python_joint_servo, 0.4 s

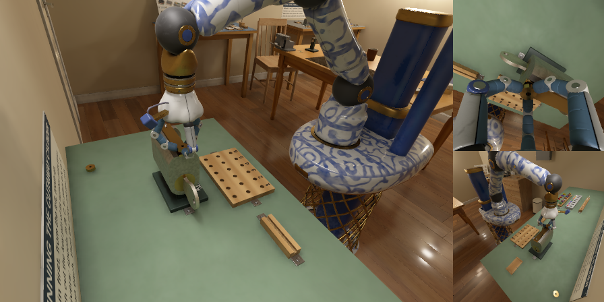R joints 12 36 17 76 -10 69 96, 596 -10 171, -1 0 -100, 0 -100 0, 19, tips 0 -18 131, 15 8 132, -16 8 132. Torso joints 494. Base. Camera 767 443 514, -44 -69 -58, -87 49 7
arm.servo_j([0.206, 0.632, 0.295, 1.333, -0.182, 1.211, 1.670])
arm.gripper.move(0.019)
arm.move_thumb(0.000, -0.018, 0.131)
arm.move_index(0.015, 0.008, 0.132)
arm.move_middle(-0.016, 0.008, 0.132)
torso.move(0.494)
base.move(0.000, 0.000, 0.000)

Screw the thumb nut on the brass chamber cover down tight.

arm.servo_j([0.081, 0.623, 0.099, 1.329, -0.063, 1.206, 2.562])
arm.gripper.move(0.017)
arm.move_thumb(0.000, -0.019, 0.132)
arm.move_index(0.015, 0.007, 0.132)
arm.move_middle(-0.016, 0.008, 0.133)
torso.move(0.495)
